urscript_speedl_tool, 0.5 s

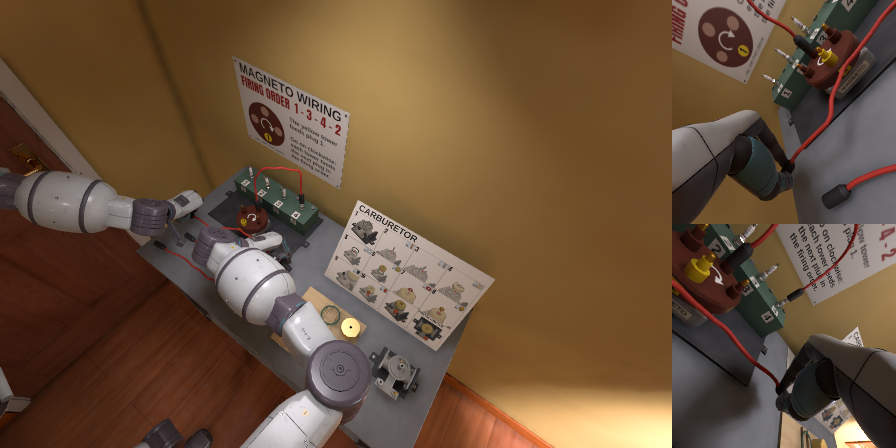R -104 874 428, 42 88 -22, 67 -14 73, 1, tips 20 46 153, 23 79 155, 9 56 79. L -444 878 612, -35 89 29, -50 8 -86, 2, tips 21 -43 153, 24 -74 156, 9 -55 79. Base. Camera 953, 6 83 56, 100 -8 0

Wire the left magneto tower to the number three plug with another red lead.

speedl(in_tool([0.026, 0.048, -0.096, -0.01, 0.54, 0.46]), a=5) # right
rq_move(255) # right
set_thumb([0.002, 0.004, -0.001]) # right
set_index([0.001, -0.001, -0.002]) # right
set_middle([0.000, 0.000, 0.000]) # right
speedl(in_tool([-0.009, 0.009, -0.051, -0.02, 0.61, -0.19]), a=5) # left
rq_move(255) # left
set_thumb([-0.002, 0.014, 0.006]) # left
set_index([-0.004, -0.016, 0.006]) # left
set_middle([0.000, 0.000, 0.000]) # left
set_base([0.000, 0.000, 0.000])
